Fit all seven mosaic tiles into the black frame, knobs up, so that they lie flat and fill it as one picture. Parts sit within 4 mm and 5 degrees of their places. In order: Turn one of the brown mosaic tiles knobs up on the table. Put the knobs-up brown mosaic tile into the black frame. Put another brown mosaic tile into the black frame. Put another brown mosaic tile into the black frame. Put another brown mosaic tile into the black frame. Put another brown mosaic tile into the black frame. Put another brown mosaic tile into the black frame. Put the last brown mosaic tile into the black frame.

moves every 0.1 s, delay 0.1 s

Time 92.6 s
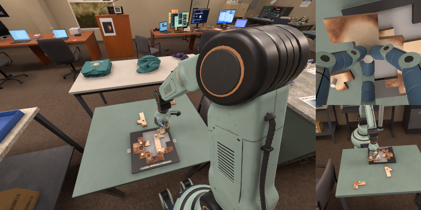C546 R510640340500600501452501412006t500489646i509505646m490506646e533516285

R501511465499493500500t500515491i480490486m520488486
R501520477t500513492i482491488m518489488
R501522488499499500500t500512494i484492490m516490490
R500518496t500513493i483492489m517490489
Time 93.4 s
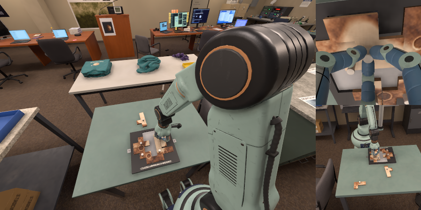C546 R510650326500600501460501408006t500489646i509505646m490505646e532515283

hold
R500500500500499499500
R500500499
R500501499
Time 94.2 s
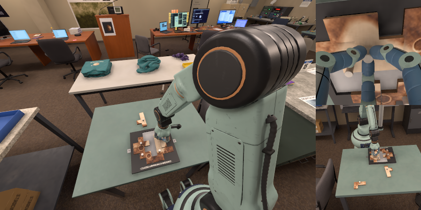C546 R510651326501600501461501408006t500489646i509505646m490505646e532516284

R500506500
R500505500
hold
Rt500513493i483492490m517490489
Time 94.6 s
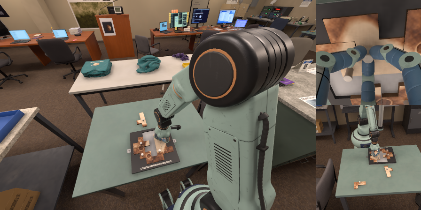C546 R510653326501600501461501408006t500489646i509505646m490505646e531517286

Rt500514492i482491489m518489488
hold
Rt500508496i490495494m510494494
Rt500501500i499499500m501499500
Rt500498500i502501500m498501500
Rt500496500i503502500m497502500
Rt500496499i503502499m497502499
Rt500497500
Rt500498500i503502500m498501500
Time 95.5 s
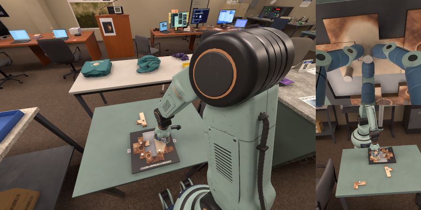C546 R510654326501600501461501408015t500484646i513507646m486507646e531517286

Rm498501501
Rt500499501i502501501
Rt500499501i501501501
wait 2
R500488500t500496500i504502500m496503500
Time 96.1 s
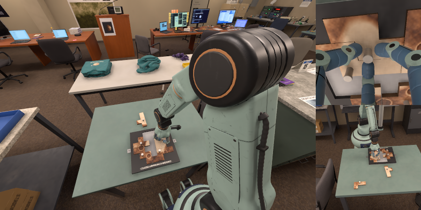C546 R510653326501600501461501408020t500482647i516509647m484509647e531517286

R501475502t500493500i506503500m494504500
R503471513
R506475527499501500500i503502500
R508487540
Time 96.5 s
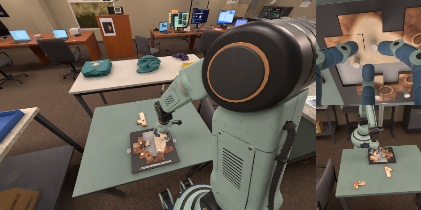C546 R511644330501600501461501408032t500476647i521512647m479512647e534514281

R510498547500502500500
R511503549
R512502550500502500500
R512502550
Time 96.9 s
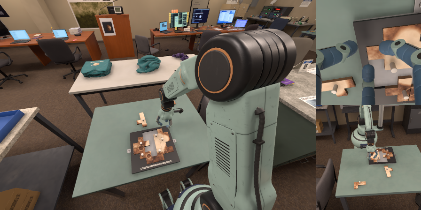C546 R515642349500600499459500409034t500475647i521512647m479512647e534518289

R511503550501501500500
R510503549501502500500
R511503549
R511503550501502500500
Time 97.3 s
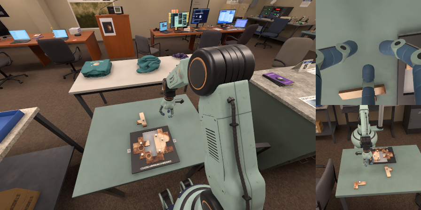C546 R520643371500600499456499410034t500475647i521512647m479512647e534526302

R511503550
R511503550501501500500
R511503548501502500500
R510505547
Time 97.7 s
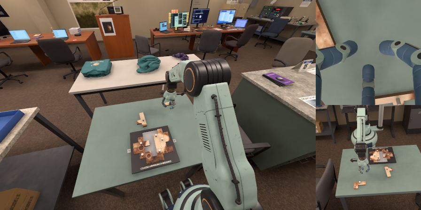C546 R526644392500600499454499411034t500475647i521512647m479512647e536539316

R510507543501501500500
R508508536501501500500
R506507529501501500500
R503505516
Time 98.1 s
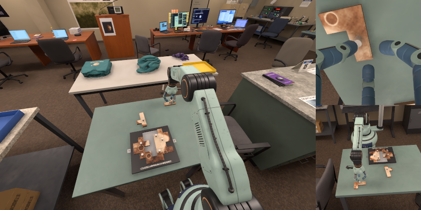C546 R530647410500600499453499412034t500475647i521512647m479512647e538555327

R501502505
hold
hold
R500509500
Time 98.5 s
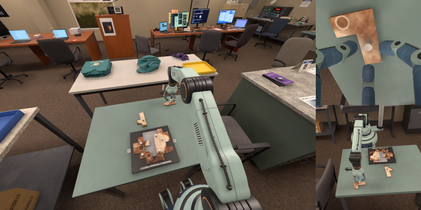C546 R530647412500600500452500412034t500475647i521512647m479512647e538561330

R499517500t500501500i499499500m501499500
R499518500t500505498i494497498m505497498
R500512500t500501500i499500500m501500500
R500507500t500505498i495497498m505497498
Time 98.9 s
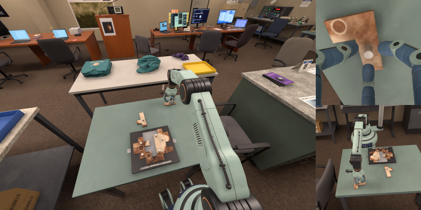C546 R530654412500600500452500412028t500478646i519511646m481511646e538563331

R500502500t500499501i501501501m499501501
hold
Rt500503501i498499501m502499501
Ri496498500
Rt500505500i496497500m504497500
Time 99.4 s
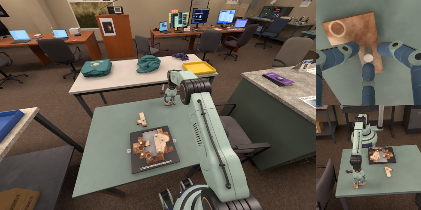C546 R530655412500600500452500412027t500478647i518511647m481511647e538564331

Rt500505500i496497500m504497500
Rt500505500i496497500m504497500
Rt500505500i496497500m504498500
Rt500505500i495497500m505498500
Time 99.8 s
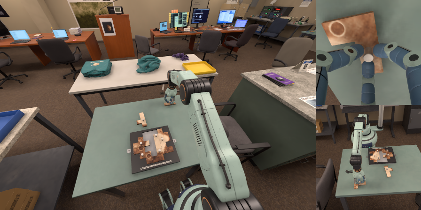C546 R530655412500600500452500412014t500485647i513508647m486508647e538563331

Rt500503500i495497500m505498500
Rt500504498i495497497m505497497
Rt500511494i486492491m513492491
Rt500518489i478488483m521487484
